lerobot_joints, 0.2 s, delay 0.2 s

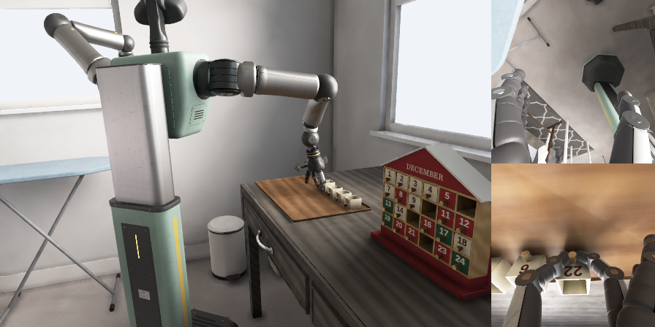R joints 79 57 -110 85 -59 -15 80, 531 -447 809, 11 -17 -98, 78 62 -2, 5, tips 0 -13 144, 23 96 134, 0 10 146, -23 94 136. L joints 8 132 0 125 -70 39 -141, 360 430 1196, 0 0 -100, 0 -100 0, 126, tips 0 76 145, 23 -74 147, 0 -74 147, -23 -74 147. Torso joints 795. Base. Camera -940 -756 1303, 88 41 -24, 40 -91 -5
{"right_j1.pos": 78.8, "right_j2.pos": 56.7, "right_j3.pos": -110.0, "right_j4.pos": 85.0, "right_j5.pos": -59.1, "right_j6.pos": -15.2, "right_j7.pos": 79.8, "right_grip.pos": 4, "right_thumb_x.pos": 0.0, "right_thumb_y.pos": -13.1, "right_thumb_z.pos": 144.2, "right_index_x.pos": 23.0, "right_index_y.pos": 96.5, "right_index_z.pos": 134.3, "right_middle_x.pos": 0.0, "right_middle_y.pos": 10.0, "right_middle_z.pos": 146.3, "right_ring_x.pos": -23.0, "right_ring_y.pos": 94.0, "right_ring_z.pos": 136.4, "left_j1.pos": 8.3, "left_j2.pos": 132.1, "left_j3.pos": 0.1, "left_j4.pos": 125.0, "left_j5.pos": -70.2, "left_j6.pos": 38.8, "left_j7.pos": -141.1, "left_grip.pos": 100, "left_thumb_x.pos": 0.0, "left_thumb_y.pos": 75.7, "left_thumb_z.pos": 144.9, "left_index_x.pos": 23.0, "left_index_y.pos": -74.0, "left_index_z.pos": 146.6, "left_middle_x.pos": 0.0, "left_middle_y.pos": -74.0, "left_middle_z.pos": 146.6, "left_ring_x.pos": -23.0, "left_ring_y.pos": -74.0, "left_ring_z.pos": 146.6, "t1.pos": 794.9, "forward.pos": 0.0, "left.pos": 0.0, "turn_left.pos": 0.0}

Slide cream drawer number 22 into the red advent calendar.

{"right_j1.pos": 79.0, "right_j2.pos": 56.8, "right_j3.pos": -109.8, "right_j4.pos": 85.2, "right_j5.pos": -59.4, "right_j6.pos": -15.2, "right_j7.pos": 79.9, "right_grip.pos": 0, "right_thumb_x.pos": 0.0, "right_thumb_y.pos": -3.3, "right_thumb_z.pos": 140.3, "right_index_x.pos": 23.0, "right_index_y.pos": 88.3, "right_index_z.pos": 140.4, "right_middle_x.pos": 0.0, "right_middle_y.pos": -7.0, "right_middle_z.pos": 139.3, "right_ring_x.pos": -23.0, "right_ring_y.pos": 84.2, "right_ring_z.pos": 142.9, "left_j1.pos": 8.3, "left_j2.pos": 132.1, "left_j3.pos": 0.0, "left_j4.pos": 125.0, "left_j5.pos": -70.2, "left_j6.pos": 38.8, "left_j7.pos": -141.1, "left_grip.pos": 100, "left_thumb_x.pos": 0.0, "left_thumb_y.pos": 75.7, "left_thumb_z.pos": 144.9, "left_index_x.pos": 23.0, "left_index_y.pos": -74.0, "left_index_z.pos": 146.6, "left_middle_x.pos": 0.0, "left_middle_y.pos": -74.0, "left_middle_z.pos": 146.6, "left_ring_x.pos": -23.0, "left_ring_y.pos": -74.0, "left_ring_z.pos": 146.6, "t1.pos": 795.0, "forward.pos": 0.0, "left.pos": -0.1, "turn_left.pos": 0.0}
